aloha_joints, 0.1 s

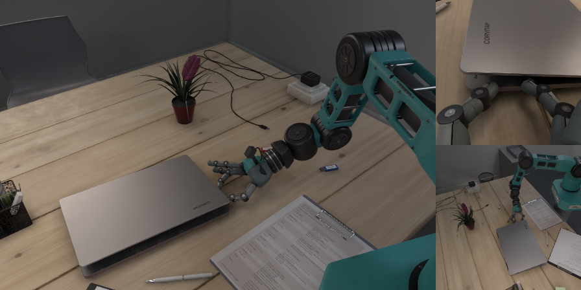R joints 4 77 96 -65 12 -6, 460 237 27, -9 89 -44, 98 16 13, 24, tips 0 -19 122, 19 85 109, 0 20 123, -19 85 109. Camera -127 442 676, 74 -23 -63, -29 -96 1
[0.077, 1.343, 1.670, -1.134, 0.218, -0.106, 0.23, 0.000, -0.019, 0.122, 0.019, 0.085, 0.109, 0.000, 0.020, 0.123, -0.019, 0.085, 0.109]

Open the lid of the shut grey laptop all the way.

[0.092, 1.366, 1.640, -1.168, 0.254, -0.033, 0.23, 0.000, -0.020, 0.122, 0.019, 0.087, 0.108, 0.000, 0.021, 0.123, -0.019, 0.087, 0.108]
